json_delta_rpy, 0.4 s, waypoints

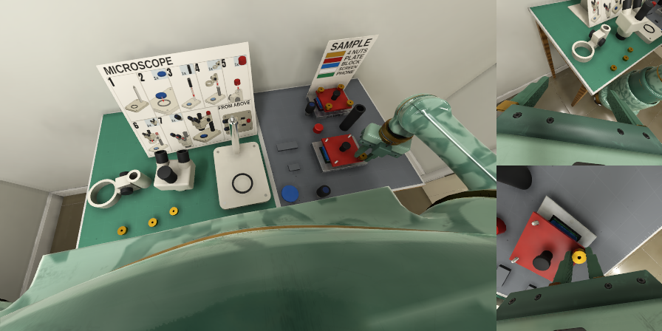R 303 -441 64, 0 0 -100, -63 -78 0, 24. L 201 590 148, 53 -52 -67, -71 -71 -1, 110. Base. Camera 121 -11 576, 39 -8 -92, -19 -98 0

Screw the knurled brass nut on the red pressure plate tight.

{"right": {"position": {"x": -1.0, "y": 0.3, "z": -0.6}, "rotation": {"roll": 0.0, "pitch": -0.1, "yaw": -50.1}, "grip": 0.00}, "left": {"position": {"x": -0.1, "y": 0.0, "z": 0.1}}, "base": {"forward": -0.2, "left": 0.1, "turn_left": 0.0}}
